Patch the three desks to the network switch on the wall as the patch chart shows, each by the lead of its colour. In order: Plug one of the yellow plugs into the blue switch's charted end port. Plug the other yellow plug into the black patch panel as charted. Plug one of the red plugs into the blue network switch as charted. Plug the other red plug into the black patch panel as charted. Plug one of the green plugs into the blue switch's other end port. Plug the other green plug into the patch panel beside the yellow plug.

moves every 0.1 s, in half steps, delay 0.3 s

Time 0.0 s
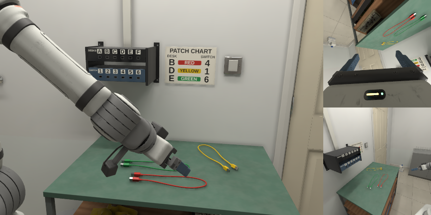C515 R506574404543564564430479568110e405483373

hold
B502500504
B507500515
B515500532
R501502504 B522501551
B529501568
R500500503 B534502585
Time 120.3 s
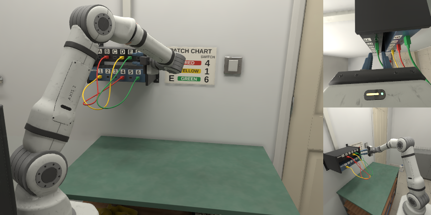C515 R471524547428499569500600500026e454494443

R538486459
R529488470
R522492477501500501500
R513496488
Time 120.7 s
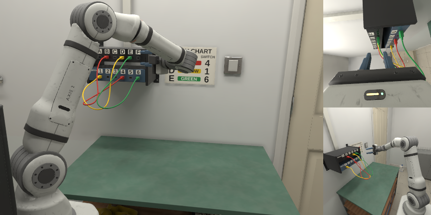C515 R482522535428500570501600500044e456493437

hold
hold
hold
hold
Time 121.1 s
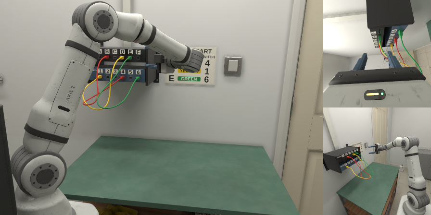C515 R485521532428500570500600500060e457493436

hold
hold
hold
hold
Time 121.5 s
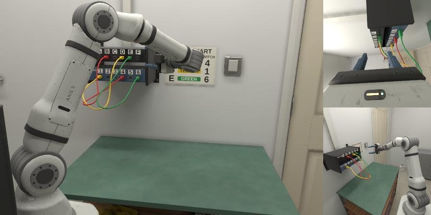C515 R485521532428500570500600500060e457493436

hold
hold
hold
hold
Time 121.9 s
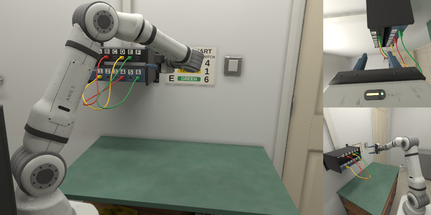C515 R485521532428500570500600500060e457493436

done
